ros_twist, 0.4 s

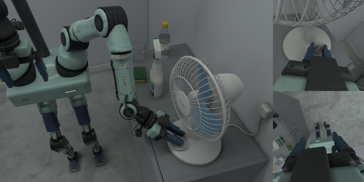R 295 38 327, 0 0 -100, 0 -100 0, 94. L 462 498 58, 44 74 -50, 86 -51 0, 31. Camera 833 274 747, -68 13 -72, 23 97 -4

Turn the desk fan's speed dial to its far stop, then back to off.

right_twist: {linear: {x: 0.000, y: 0.000, z: 0.000}, angular: {x: 0.00, y: 0.00, z: 0.00}}
right_gripper: {position: 0.094}
left_twist: {linear: {x: 0.000, y: 0.000, z: 0.000}, angular: {x: -0.01, y: -0.02, z: 0.00}}
left_gripper: {position: 0.046}
